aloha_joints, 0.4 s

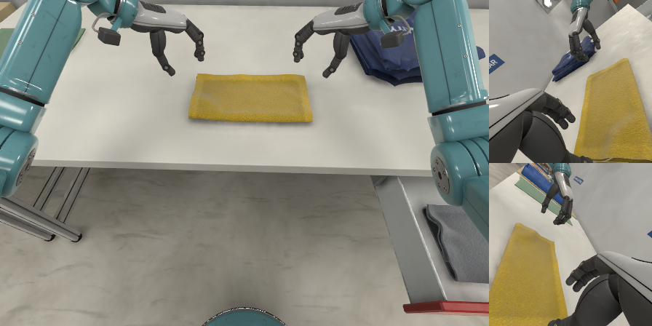R joints 73 18 -20 73 61 -85 -32, 674 -153 910, 10 15 -98, 56 81 18, 57, tips 15 11 124, 21 83 125, 4 83 125. L joints 78 23 -34 70 71 -77 -29, 679 135 910, 10 -15 -98, -54 82 -18, 57, tips 15 -11 124, 21 -83 126, 4 -83 125. Torso joints 179. Base. Head 0 56. Camera 197 0 1218, 56 0 -83, 0 -100 0
[1.363, 0.397, -0.598, 1.230, 1.235, -1.343, -0.508, 0.59, 0.015, -0.011, 0.124, 0.021, -0.083, 0.126, 0.004, -0.083, 0.125, 1.267, 0.316, -0.347, 1.279, 1.058, -1.490, -0.554, 0.60, 0.015, 0.011, 0.124, 0.021, 0.083, 0.125, 0.004, 0.083, 0.125, 0.179, 0.000, 0.000, 0.000, 0.001, 0.978]

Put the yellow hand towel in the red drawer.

[1.397, 0.320, -0.633, 1.054, 1.210, -1.303, -0.599, 0.60, 0.015, -0.011, 0.124, 0.021, -0.083, 0.126, 0.004, -0.083, 0.126, 1.280, 0.291, -0.377, 1.165, 1.029, -1.444, -0.614, 0.60, 0.016, 0.011, 0.124, 0.021, 0.083, 0.125, 0.004, 0.083, 0.125, 0.179, 0.000, 0.000, 0.000, 0.001, 0.977]
